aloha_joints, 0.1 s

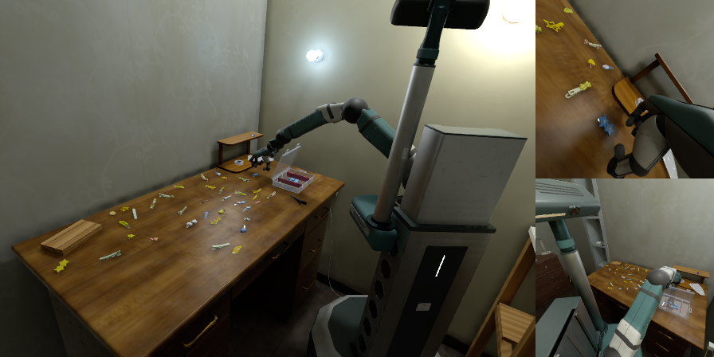R joints -47 50 76 15 -12, 545 523 779, 13 -5 -99, 56 83 3, 22, tips 16 21 107, 16 73 108, 7 43 74. Torso joints 484. Base. Camera -823 637 1342, 91 -10 -41, -8 -99 8
[-0.812, 0.867, 1.322, 0.265, -0.213, 0.23, 0.016, 0.021, 0.107, 0.016, 0.073, 0.108, 0.007, 0.043, 0.074, 0.484, 0.000, 0.000, 0.000]

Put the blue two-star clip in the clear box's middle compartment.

[-0.812, 0.867, 1.322, 0.266, -0.213, 0.19, 0.017, 0.022, 0.107, 0.017, 0.070, 0.108, 0.007, 0.043, 0.074, 0.484, 0.000, 0.000, 0.000]
